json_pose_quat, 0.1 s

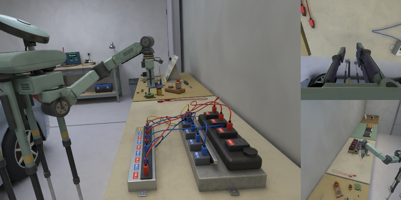R 672 325 199, 0 0 -100, 35 -94 0, 31. Base. Camera 1020 -818 447, -29 91 -29, 96 28 -8
{"arm": {"position": [0.672, 0.325, 0.199], "rotation": [0.001, -0.984, -0.176, -0.001], "gripper": 0.031}, "base": [0.000, 0.000, 0.000]}

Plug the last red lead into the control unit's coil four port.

{"arm": {"position": [0.672, 0.325, 0.198], "rotation": [0.000, -0.984, -0.176, -0.001]}, "base": [0.028, 0.033, 0.000]}
